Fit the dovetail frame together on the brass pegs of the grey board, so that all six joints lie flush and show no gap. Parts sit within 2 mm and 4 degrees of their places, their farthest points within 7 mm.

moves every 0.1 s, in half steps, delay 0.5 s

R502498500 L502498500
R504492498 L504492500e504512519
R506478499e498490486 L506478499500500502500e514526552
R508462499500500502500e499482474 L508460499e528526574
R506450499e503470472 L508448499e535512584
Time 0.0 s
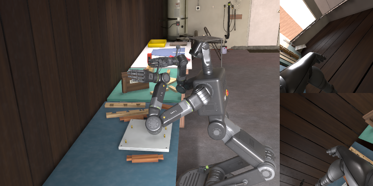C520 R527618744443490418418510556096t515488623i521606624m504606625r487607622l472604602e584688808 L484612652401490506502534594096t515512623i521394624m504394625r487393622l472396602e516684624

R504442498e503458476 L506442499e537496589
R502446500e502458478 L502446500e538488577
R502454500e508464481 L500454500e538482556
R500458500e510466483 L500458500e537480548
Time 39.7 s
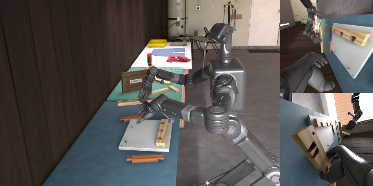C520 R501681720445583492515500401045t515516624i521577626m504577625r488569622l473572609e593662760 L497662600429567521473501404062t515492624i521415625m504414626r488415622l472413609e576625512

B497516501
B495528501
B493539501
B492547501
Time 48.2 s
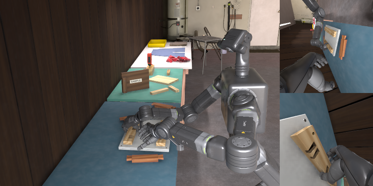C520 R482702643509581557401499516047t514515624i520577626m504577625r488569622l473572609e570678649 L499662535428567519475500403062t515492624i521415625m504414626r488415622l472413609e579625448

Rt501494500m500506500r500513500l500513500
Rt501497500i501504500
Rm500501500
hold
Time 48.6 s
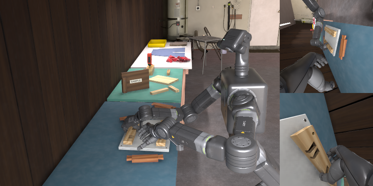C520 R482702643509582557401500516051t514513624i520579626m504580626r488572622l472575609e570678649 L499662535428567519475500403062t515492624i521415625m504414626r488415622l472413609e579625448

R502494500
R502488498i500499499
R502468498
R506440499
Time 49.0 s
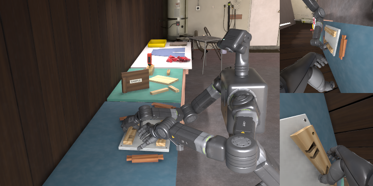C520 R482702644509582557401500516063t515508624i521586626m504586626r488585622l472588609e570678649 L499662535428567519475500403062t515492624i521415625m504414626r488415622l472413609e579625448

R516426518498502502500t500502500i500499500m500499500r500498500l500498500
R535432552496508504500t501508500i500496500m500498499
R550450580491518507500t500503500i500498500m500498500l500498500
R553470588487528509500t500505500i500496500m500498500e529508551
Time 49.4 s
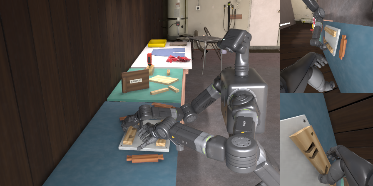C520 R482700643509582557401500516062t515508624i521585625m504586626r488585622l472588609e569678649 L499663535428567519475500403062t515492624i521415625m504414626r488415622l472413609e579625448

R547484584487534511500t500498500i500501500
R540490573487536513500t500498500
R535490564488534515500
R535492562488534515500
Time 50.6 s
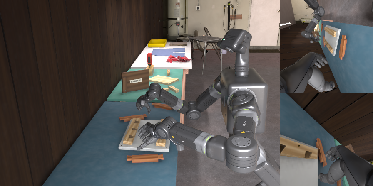C520 R504683680514594530427489567056t515511624i521583625m504583625r488583622l472585609e580681665 L499662535428567519475500403062t515492624i521415625m504414626r488415622l472413609e579625448

R537494562492534515500e516502516
R536494560492534515500e516500516
R536494560494536517500
R536492560494536517500
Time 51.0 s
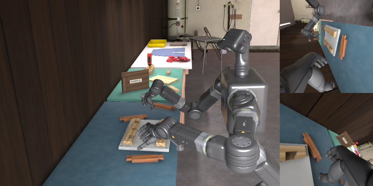C520 R512682692508598520448487584056t515511624i521583625m504583625r488583622l472585609e584683667 L499662535428567519475500403062t515492624i521415625m504414626r488415622l472413609e579625448

R538492560494536515500
R538494560494534515500
R536496558496534516500
R536494558496536516500
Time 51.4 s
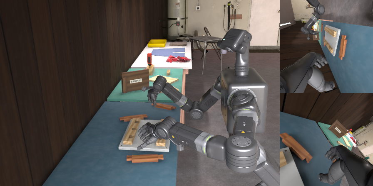C520 R519681705501599513473488595056t515511624i521583625m504583625r488583622l472585609e588683670 L499662535428567519475500403062t515492624i521415625m504414626r488415622l472413609e579625448

R536494558496536518500
R536492558498536518500
R538494560498536516500
R539496563498536516500e504494517
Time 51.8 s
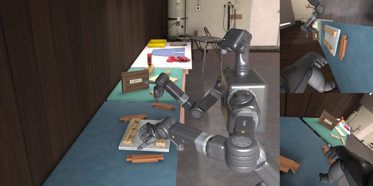C520 R526679717492599510499490600056t515511624i521583625m504583625r488583622l472585609e589683672 L499662535428567519475500403062t515492624i521415625m504414626r488415622l472413609e579625448

R541504569498534516500e510496519
R546516579500532514500
R538534573501526512500
R522558553501518508500
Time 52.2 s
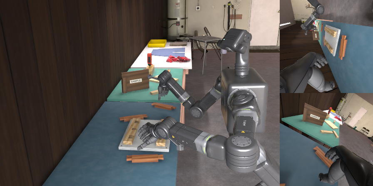C520 R533678730482598511526494596056t515511624i521583625m504583625r488583622l472585609e590683673 L499662535428567519475500403062t515492624i521415625m504414626r488415622l472413609e579625448

R507560527500510504500
R501542510
R498518502
R498506500
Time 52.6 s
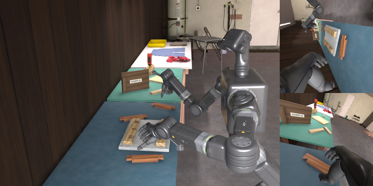C520 R541682745474596515548499588056t515511624i521583625m504583625r488583622l472585609e592682676 L499662535428567519475500403062t515492624i521415625m504414626r488415622l472413609e579625448

R500500498
hold
hold
hold
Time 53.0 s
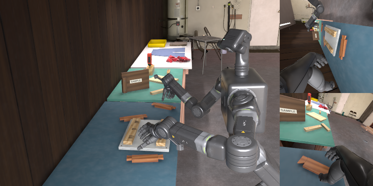C520 R542691749473595516552500586056t515511624i521583625m504583625r488583622l472585609e594684675 L499662535428567519475500403062t515492624i521415625m504414626r488415622l472413609e579625448

hold
hold
R498498500
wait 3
R496512504
R489526509
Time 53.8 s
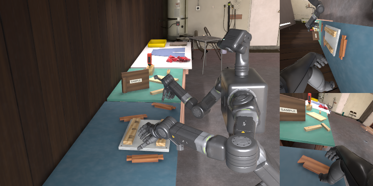C520 R542691749473595516552500586056t515511624i521583625m504583625r488583622l472585609e594684674 L499662535428567519475500403062t515492624i521415625m504414626r488415622l472413609e579625448

R485544512502498500500
R483554512
R487552509
R493538505t500503500i500497500m500497500r500497500l500497500
R498524502t500508500i500491500m500492500r500492500l500492500
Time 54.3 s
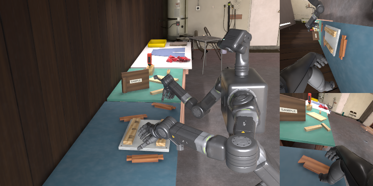C520 R541693750473595516552500586056t515511624i521583625m504583625r488583622l472585609e593684674 L499662535428567519475500403062t515492624i521415625m504414626r488415622l472413609e579625448

R500512500t500512500i500488500m500488500r500488500l500488500
R500504500t500511500i500488500m500488500r500488500l500489500
Rt500503500i500499500m500500499r500495500l500496500
Rt501520495i500492498m500497498r500497499l500499500
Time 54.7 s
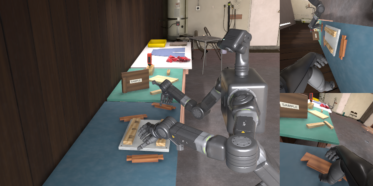C520 R538703752473595516551499586056t515511624i521583625m504583625r488583622l472585609e594685673 L499662535428567519475500403062t515492624i521415625m504414626r488415622l472413609e579625448

Rt503537487i499484495m501494497r500495499
Rt504542483i499479494m501489497r500494498
Rt503539484i499478494
Rt503541483i500475493m500486497l500497500
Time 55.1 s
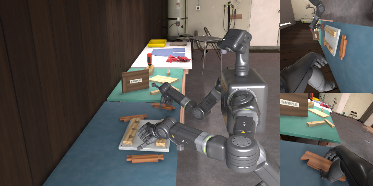C520 R537706752473595517551499586038t515519625i521572625m504572626r488572622l472572609e594686672 L499662535428567519475500403062t515492624i521415625m504414626r488415622l472413609e579625448

Rt502540483m500486496
Rt502539484m500487496r501494499
Rt501536486i499478494m501489497r501495499l501498500
R502500500t500533488i499480495m501490497
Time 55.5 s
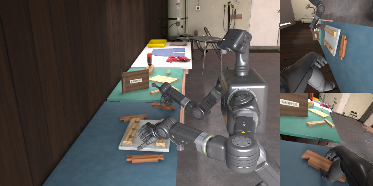C520 R537706752473595517551499586035t517523624i521573625m504573625r487572622l472572609e594686672 L499662535428567519475500403062t515492624i521415625m504414626r488415622l472413609e579625448

Rt500531489i499481495r500496499
Rt499529491i499482496m500491498
Rt499528491i500483496
Ri500484496m500492498
R500498500t499527492l500499500
R500492500t499526492r501497499
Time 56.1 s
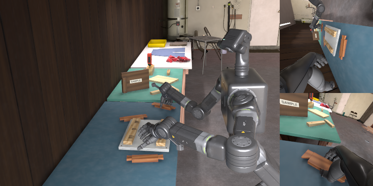C520 R538706752473595517551499586035t516522624i521573625m504572625r487572621l473571609e594686672 L499662535428567519475500403062t515492624i521415625m504414626r488415622l472413609e579625448

R500472500e499492512
R500442500t499527492
R497424488500492500500t499529491
R490424465500480500500i500483496
R488442448500470500500
R486470444500464500500
R488490448500460500500
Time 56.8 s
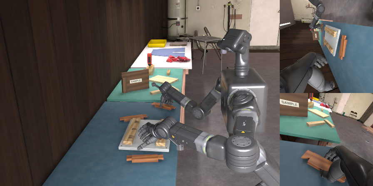C520 R538703752473595516551499586035t516522624i521572625m504572625r488572621l472571610e594684674 L499662535428567519475500403062t515492624i521415625m504414626r488415622l472413609e579625448

R489496457500460500500
R490498463500460500500
R490498467500460500500
R492498467498460500500e530508505
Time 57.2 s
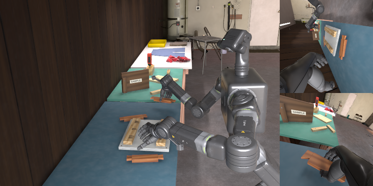C520 R536689744471595512537499593035t516522624i522572625m504572625r488572621l472571610e595685673 L499662535428567519475500403062t515492624i521415625m504414626r488415622l472413609e579625448

R492498467498462500500e529506507
R491498469500462500500
R491498469500460500500
R491498469500460500500
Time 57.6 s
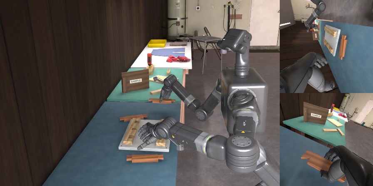C520 R533689734469595504508499600035t516522624i522572625m504572625r488572621l472571610e600688671 L499662535428567519475500403062t515492624i521415625m504414626r488415622l472413609e579625448

R491498469500462500500
R490498467500462500500
R490498467500460500500
R490500467500460500500
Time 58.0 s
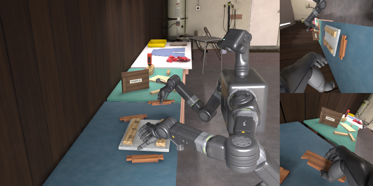C520 R531689727470595495480499598035t516522624i522572625m504572625r488572621l472571610e606689673 L499662535428567519475500403062t515492624i521415625m504414626r488415622l472413609e579625448

R489498469500460502500
R489498469498462502500t498529491i499484496r500497500
R491498469498462500500
R490500467500460500500
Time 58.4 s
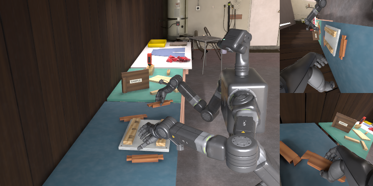C520 R529689720473595487453499588035t516522624i522572625m504572625r488572621l472571610e609690674 L499662535428567519475500403062t515492624i521415625m504414626r488415622l472413609e579625448

R490500467500460500500
R490498467500462500500
R490496467500462500500
R490498467500460500500
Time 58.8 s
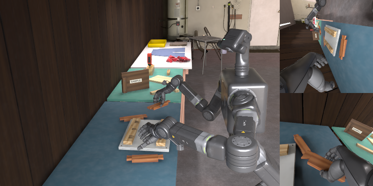C520 R527689713477595479430499571035t515522624i521572625m504572625r488572622l472571610e611689677 L499662535428567519475500403062t515492624i521415625m504414626r488415622l472413609e579625448

R490500467500462500500
R488498466500462500500
R488498466500460500500
R490498467500460500500
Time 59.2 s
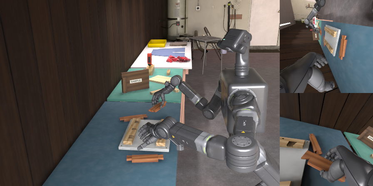C520 R525689705484595474412499548035t515522624i521572625m504572625r488572622l472571610e611687679 L499662535428567519475500403062t515492624i521415625m504414626r488415622l472413609e579625448

R490498467498462500500
R490498465498462500500
R488496464500462502500
R490498465500460500500
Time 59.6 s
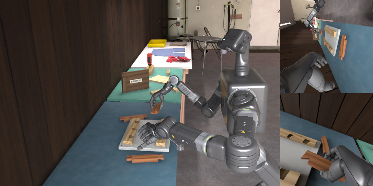C520 R523689698493595471402499521035t515522624i521572625m504572625r488572622l472571610e609684682 L499662535428567519475500403062t515492624i521415625m504414626r488415622l472413609e579625448

R490498467500462500500
R490498467500460500500
R488498464500460500500
R490498465500462500500
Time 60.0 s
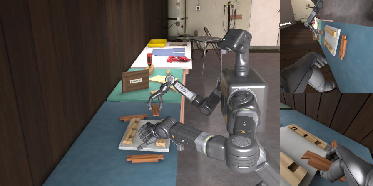C520 R521689690502595469400499493035t515522624i521572625m504572625r488572622l472571610e605682684 L499662535428567519475500403062t515492624i521415625m504414626r488415622l472413609e579625448

R490498465500462502500e471482505
R490498465500462502500e473476511
R490496465500462500500e474470517
R490498465498460500500e470468515
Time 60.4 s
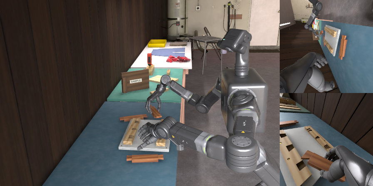C520 R519689683510595471407500464035t515522624i521572625m504572625r488572622l472571610e599678685 L499662535428567519475500403062t515492624i521415625m504414626r488415622l472413609e579625448

R490498465498460500500e468468513
R490498465500462500500e467470504
R490496465500462500500e466470502
R490496463500462502500e462470498
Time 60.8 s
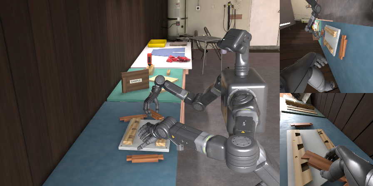C520 R517689676518595476420499440035t515522624i521572625m504572625r488572622l472571610e593674687 L499662535428567519475500403062t515492624i521415625m504414626r488415622l472413609e579625448

R490498461500462500500e462470496
R489498457500460500500e458466493
R487498452500462500500e457468489
R486502442500462502500t500529491e454474479
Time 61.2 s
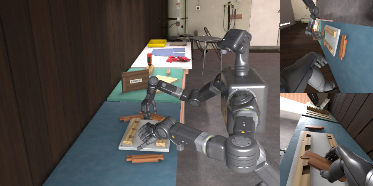C520 R515689669524595481441499419035t515522624i521572625m504572625r488572622l472571610e585667689 L499662535428567519475500403062t515492624i521415625m504414626r488415622l472413609e579625448

R484508430500464502500e449478468
R484516430500472500500
R486524444500484500500
R494524467
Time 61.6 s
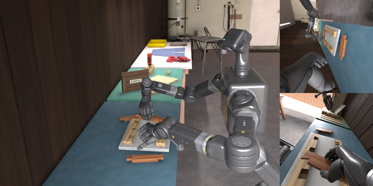C520 R513689660529595489467499406035t515522624i521572625m504572625r488572622l472571610e577660687 L499663535428567519475500403062t515492624i521415625m504414626r488415622l472413609e579625448

R499516488
R502508500
R502502502
hold
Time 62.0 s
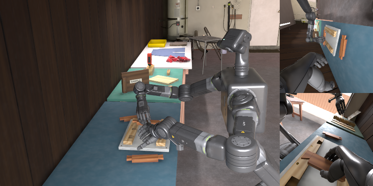C520 R509692647530595496489499401035t515522624i521572625m504572625r488572622l472571610e568658680 L499662535428567519475500403062t515492624i521415625m504414626r488415622l472413609e579625448

R500498500
hold
hold
hold
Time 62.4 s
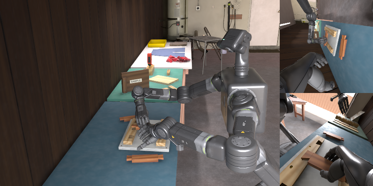C520 R508695644530595496490499401035t515522624i521572625m504572625r488572622l472571610e568659679 L499662535428567519475500403062t515492624i521415625m504414626r488415622l472413609e579625448

hold
hold
hold
R504496502
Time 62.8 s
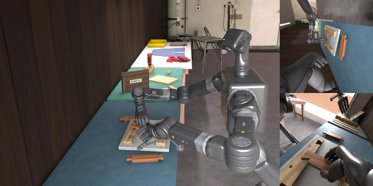C520 R508695644530595496490499401035t515522624i521572625m504572625r488572622l472571610e568659678 L499663535428567519475500403062t515492624i521415625m504414626r488415622l472413609e579625448

hold
hold
R502496500
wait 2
R502496502498502504500
R504496502497506508500
R504502502
R504506500
R504504500
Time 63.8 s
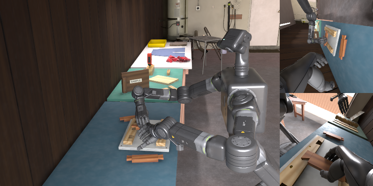C520 R508695644530595496490499401035t515522624i521572625m504572625r488572622l472571610e568659679 L499663535428567519475500403062t515492624i521415625m504414626r488415622l472413609e579625448

R506502501
R504502500500500498500
R502502500499500494500
R500504500499500494500
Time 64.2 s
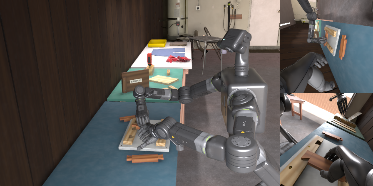C520 R508695644527596494487498401035t515522624i521572625m504572625r488572622l472571610e570660680 L499662535428567519475500403062t515492624i521415625m504414626r488415622l472413609e579625448

R498508502498500496500
R500506502
hold
hold
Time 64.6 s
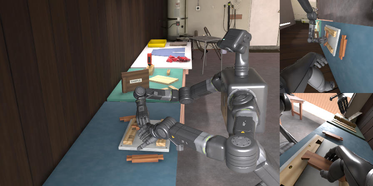C520 R509696644528596494487498401035t515522624i521572625m504572625r488572622l472571610e570661679 L499662535428567519475500403062t515492624i521415625m504414626r488415622l472413609e579625448

hold
hold
Rt501529491
hold
